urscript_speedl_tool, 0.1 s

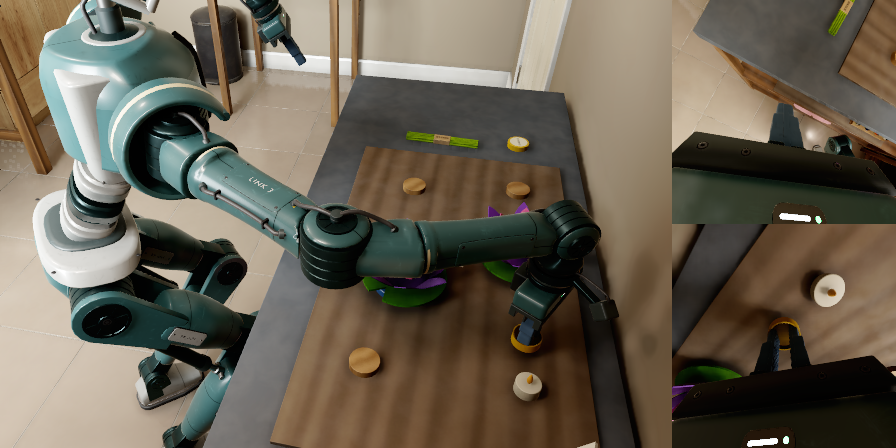R 290 684 546, -2 100 0, -68 -1 -73, 15. L -89 568 1275, 51 86 3, 6 0 -100, 0. Base. Camera 1472, 0 65 76, 100 1 0

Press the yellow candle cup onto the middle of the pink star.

speedl(in_tool([-0.118, 0.011, -0.137, -0.01, 0.01, -0.52]), a=5) # right
rq_move(212) # right
speedl(in_tool([0.000, 0.000, 0.000, 0.00, 0.00, 0.00]), a=5) # left
rq_move(255) # left
set_base([0.000, 0.000, 0.00])
